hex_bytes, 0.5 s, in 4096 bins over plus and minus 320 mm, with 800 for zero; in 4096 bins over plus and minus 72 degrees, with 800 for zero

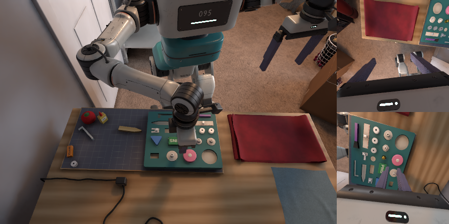R 45 607 271, 1 100 -1, 7 -1 -100, 29. L 393 453 510, 0 100 0, -97 0 -23, 128. Camera 702, 0 83 56, 100 0 0

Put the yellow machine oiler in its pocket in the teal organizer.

4B061A7778057FD5B7C6C800800800800800800000
